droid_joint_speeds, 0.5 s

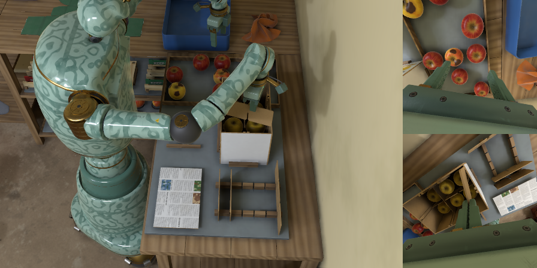R joints 105 16 -75 65 142 -138 -60, 576 -112 312, 0 0 -100, -30 -95 0, 2. L joints 100 68 -87 110 130 -114 57, 452 346 205, 1 -1 -100, 39 92 -1, 76. Torso joints 308. Base. Camera 483 -1120 1454, -5 61 -79, 100 5 -2

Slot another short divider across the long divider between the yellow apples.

[-0.16, -0.30, 0.14, -0.12, -0.22, 0.01, -0.42, 1.00, 0.00, 0.00, 0.00, 0.00, 0.00, 0.00, 0.00, 0.31, 0.000, 0.000, 0.000, 0.000]
